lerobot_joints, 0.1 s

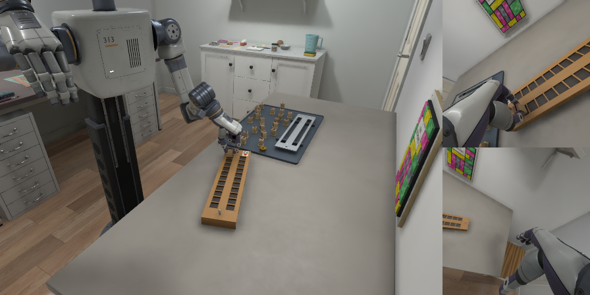R joints 99 74 -63 119 -97 93 -137, 469 -328 1261, 0 0 -100, 100 0 0, 96, tips 15 -12 123, 21 106 124, 4 106 125, -13 107 122, -28 104 102. L joints 11 10 -26 121 -18 -105 51, 476 171 917, 0 0 -100, -84 -54 0, 4, tips 16 -34 124, 15 -62 125, 7 -45 63, -10 -43 56, -22 -42 51. Torso joints 771. Base. Camera 1046 -487 1434, -59 63 -50, 73 69 1
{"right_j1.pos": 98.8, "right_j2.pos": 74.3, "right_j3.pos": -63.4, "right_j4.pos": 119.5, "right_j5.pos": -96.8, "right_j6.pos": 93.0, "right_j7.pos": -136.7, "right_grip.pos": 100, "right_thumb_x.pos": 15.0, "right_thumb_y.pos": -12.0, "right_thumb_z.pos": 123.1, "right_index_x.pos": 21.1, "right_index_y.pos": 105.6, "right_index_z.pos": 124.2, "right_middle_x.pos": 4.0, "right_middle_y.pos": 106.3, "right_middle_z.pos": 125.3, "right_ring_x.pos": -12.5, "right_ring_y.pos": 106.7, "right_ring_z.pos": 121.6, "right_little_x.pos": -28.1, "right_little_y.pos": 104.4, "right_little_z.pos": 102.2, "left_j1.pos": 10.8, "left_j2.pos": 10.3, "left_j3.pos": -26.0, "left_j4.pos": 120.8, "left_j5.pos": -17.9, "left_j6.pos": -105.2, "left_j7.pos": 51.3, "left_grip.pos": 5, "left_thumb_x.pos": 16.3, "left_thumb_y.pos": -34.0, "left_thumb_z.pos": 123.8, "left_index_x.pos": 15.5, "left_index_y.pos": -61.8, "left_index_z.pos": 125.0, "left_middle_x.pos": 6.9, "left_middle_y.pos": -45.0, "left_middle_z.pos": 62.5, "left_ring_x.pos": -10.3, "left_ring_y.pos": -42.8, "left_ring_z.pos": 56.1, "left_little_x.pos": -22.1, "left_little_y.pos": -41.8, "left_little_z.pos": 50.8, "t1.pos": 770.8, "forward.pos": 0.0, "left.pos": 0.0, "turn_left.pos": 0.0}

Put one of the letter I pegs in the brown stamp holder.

{"right_j1.pos": 98.8, "right_j2.pos": 74.3, "right_j3.pos": -63.4, "right_j4.pos": 119.5, "right_j5.pos": -96.8, "right_j6.pos": 93.0, "right_j7.pos": -136.7, "right_grip.pos": 100, "right_thumb_x.pos": 14.9, "right_thumb_y.pos": -12.0, "right_thumb_z.pos": 123.1, "right_index_x.pos": 21.1, "right_index_y.pos": 105.6, "right_index_z.pos": 124.2, "right_middle_x.pos": 3.9, "right_middle_y.pos": 106.3, "right_middle_z.pos": 125.3, "right_ring_x.pos": -12.6, "right_ring_y.pos": 106.7, "right_ring_z.pos": 121.6, "right_little_x.pos": -28.1, "right_little_y.pos": 104.4, "right_little_z.pos": 102.2, "left_j1.pos": 10.5, "left_j2.pos": 11.1, "left_j3.pos": -25.9, "left_j4.pos": 121.0, "left_j5.pos": -16.3, "left_j6.pos": -103.7, "left_j7.pos": 50.0, "left_grip.pos": 0, "left_thumb_x.pos": 18.1, "left_thumb_y.pos": -49.2, "left_thumb_z.pos": 118.7, "left_index_x.pos": 18.3, "left_index_y.pos": -46.1, "left_index_z.pos": 119.2, "left_middle_x.pos": 6.8, "left_middle_y.pos": -45.2, "left_middle_z.pos": 63.2, "left_ring_x.pos": -10.4, "left_ring_y.pos": -43.1, "left_ring_z.pos": 56.0, "left_little_x.pos": -21.6, "left_little_y.pos": -41.4, "left_little_z.pos": 51.1, "t1.pos": 770.8, "forward.pos": 0.0, "left.pos": -0.1, "turn_left.pos": 0.0}
